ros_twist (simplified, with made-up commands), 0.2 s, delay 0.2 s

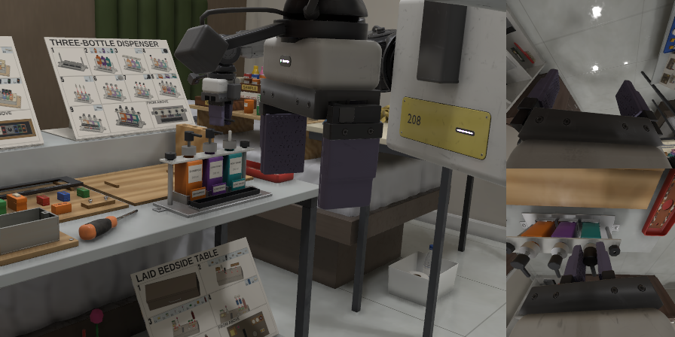R 247 -619 184, 1 0 -100, -80 -60 0, 21. L 506 347 294, 0 0 -100, 0 -100 0, 94. Base. Camera 719 740 400, -37 -90 -23, -93 38 4

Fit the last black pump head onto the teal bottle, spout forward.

right_twist: {linear: {x: -0.011, y: 0.021, z: -0.005}, angular: {x: 0.00, y: 0.00, z: -0.05}}
right_gripper: {position: 0.000}
left_twist: {linear: {x: 0.000, y: 0.000, z: 0.000}, angular: {x: 0.00, y: 0.00, z: 0.00}}
left_gripper: {position: 0.094}
cmd_vel: {linear: {x: 0.000, y: 0.000}, angular: {z: 0.00}}
